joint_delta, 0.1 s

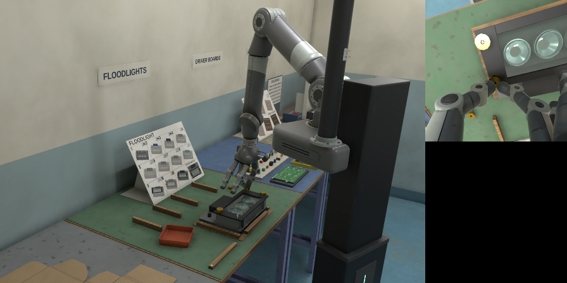R joints 2 52 1 125 -18 4 -81, 450 -11 115, 0 -1 -100, -10 100 -1, 2, tips 0 -13 174, 30 111 168, 0 12 177, -30 111 168. Torso joints 989. Base. Camera -789 1114 830, 76 -57 -31, -59 -81 4

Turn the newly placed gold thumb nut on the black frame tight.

R494500493498610502625498t500515493i500493504m500475488r500492505 B500500500
